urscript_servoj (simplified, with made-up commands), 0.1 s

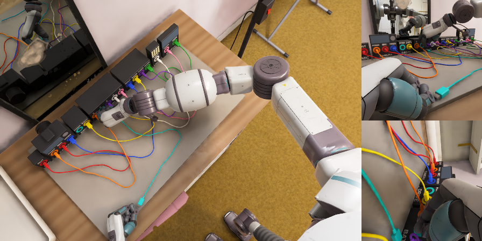R joints 90 31 -86 88 41 -25 -27, 873 40 63, 76 0 -65, 3 100 4, 0, tips 15 63 146, 29 56 151, 9 55 82. L joints 4 14 18 125 64 -65 -11, 498 235 -5, 14 -58 -80, -95 15 -27, 0, tips 47 -78 126, 30 -53 81, 8 -50 80. Torso joints 479. Base. Camera 374 84 1095, 22 -22 -95, -70 -71 0
right: servoj([1.5646, 0.5378, -1.4973, 1.5313, 0.7099, -0.4313, -0.4643])
right: rq_move(255)
right: set_thumb([0.015, 0.063, 0.146])
right: set_index([0.029, 0.056, 0.151])
right: set_middle([0.009, 0.055, 0.082])
left: servoj([0.0654, 0.2456, 0.3144, 2.1835, 1.1102, -1.1323, -0.1940])
left: rq_move(255)
left: set_thumb([0.047, -0.078, 0.126])
left: set_index([0.030, -0.053, 0.081])
left: set_middle([0.008, -0.050, 0.080])
set_torso([0.479])
set_base([0.000, 0.000, 0.0000])

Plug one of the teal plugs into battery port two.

right: servoj([1.5692, 0.5336, -1.4987, 1.5247, 0.7137, -0.4304, -0.4677])
right: set_thumb([0.020, 0.044, 0.152])
right: set_index([0.027, 0.070, 0.157])
right: set_middle([0.009, 0.054, 0.093])
left: servoj([0.0589, 0.2349, 0.3191, 2.1590, 1.1329, -1.1268, -0.2016])
left: set_thumb([0.046, -0.080, 0.126])
left: set_middle([0.008, -0.048, 0.077])
set_base([0.000, 0.000, 0.0003])
